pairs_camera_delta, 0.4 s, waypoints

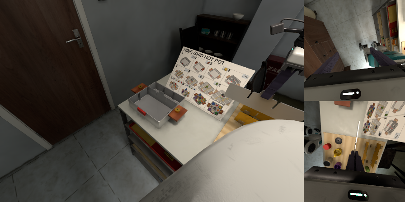R 403 -23 427, 3 70 72, 70 -53 48, 3. L -396 107 2, 0 71 70, 82 -40 40, 128. Base. Head -34 45. Camera 574, 0 -71 -70

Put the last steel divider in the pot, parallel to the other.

R: position x=-159 y=+21 z=+46 rotation rx=-0.3 ry=-1.3 rz=+0.6 grip=-3 | L: position x=+0 y=+0 z=+0 rotation rx=+0.0 ry=+0.0 rz=+0.0 | base forward=+0 left=+0 turn_left=+0.0 | head pan=+0.1 tilt=+0.0
